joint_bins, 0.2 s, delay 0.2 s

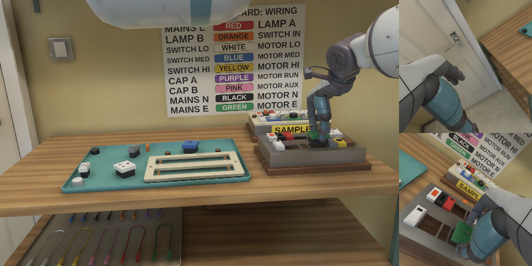R joints 56 77 -61 96 62 -43 28, 663 -550 101, 0 -1 -100, 100 -1 0, 24, tips 21 28 153, 22 88 155, 9 56 78. L joints -3 54 42 123 64 -91 6, 460 575 291, 0 0 -100, -100 0 0, 119, tips 21 14 152, 30 -130 154, 6 -130 154. Torso joints 553. Base. Camera -235 -196 396, 95 -2 -30, -3 -100 -4

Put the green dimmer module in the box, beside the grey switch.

127 127 128 127 127 129 128 20 128 128 128 128 128 128 128 128 128 128 128 128 128 128 128 128 255 128 128 128 128 128 128 128 128 128 128 128 128 128
